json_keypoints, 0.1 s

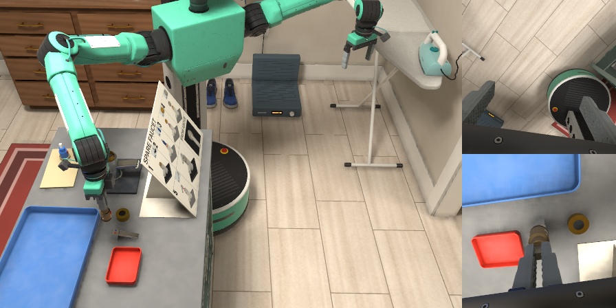R 620 -603 157, 8 -4 -100, -86 49 -9, 8. L 511 468 266, 0 0 -100, 0 -100 0, 110. Base. Camera 1519 -688 1187, -61 36 -70, 50 87 1
{"right": {"points": [611.1, -597.5, 276.1, 632.2, -609.6, 157.8, 608.1, -595.8, 155.3]}, "left": {"points": [510.5, 468.1, 386.0, 510.6, 403.4, 265.9, 510.4, 533.4, 266.2]}, "base": [0.0, 0.0, 0.000]}

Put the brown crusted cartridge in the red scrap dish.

{"right": {"points": [661.3, -591.4, 258.4, 683.2, -603.0, 140.5, 665.7, -593.0, 138.0]}, "left": {"points": [510.3, 468.1, 386.1, 510.3, 403.3, 266.0, 510.2, 533.3, 266.3]}}
